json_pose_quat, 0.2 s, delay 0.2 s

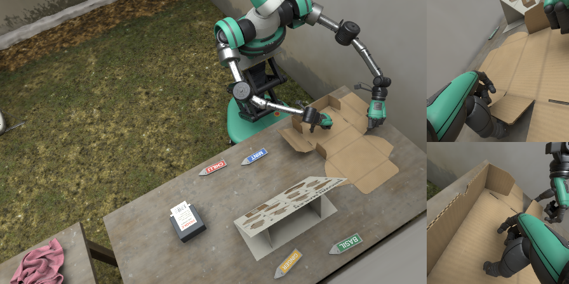R 587 5 797, 1 1 -100, 1 100 1, 43, tips 16 7 124, 15 87 125, 7 43 75, -10 40 66, -21 39 60. L 713 195 813, 16 -13 -98, -71 67 -21, 27, tips 16 -17 107, 16 -75 108, 6 -43 74, -10 -41 66, -21 -39 59. Base. Camera 1144 -727 2049, -52 15 -84, 46 88 -13
{"right": {"position": [0.587, 0.005, 0.797], "rotation": [0.005, 0.006, 1.000, 0.003], "gripper": 0.043, "thumb": [0.016, 0.007, 0.124], "index": [0.015, 0.087, 0.125], "middle": [0.007, 0.043, 0.075], "ring": [-0.010, 0.040, 0.066], "little": [-0.021, 0.039, 0.060]}, "left": {"position": [0.713, 0.195, 0.813], "rotation": [0.049, -0.393, 0.913, -0.094], "gripper": 0.027, "thumb": [0.016, -0.017, 0.107], "index": [0.016, -0.075, 0.108], "middle": [0.006, -0.043, 0.074], "ring": [-0.010, -0.041, 0.066], "little": [-0.021, -0.039, 0.059]}, "base": [0.000, 0.000, 0.000]}

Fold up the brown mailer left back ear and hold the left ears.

{"right": {"position": [0.586, 0.002, 0.776], "rotation": [-0.001, 0.008, 1.000, -0.010], "gripper": 0.054, "thumb": [0.017, 0.000, 0.124], "index": [0.014, 0.096, 0.125], "little": [-0.021, 0.039, 0.059]}, "left": {"position": [0.723, 0.140, 0.837], "rotation": [0.024, -0.387, 0.921, -0.044], "gripper": 0.026, "thumb": [0.016, -0.018, 0.107], "index": [0.017, -0.075, 0.108]}}
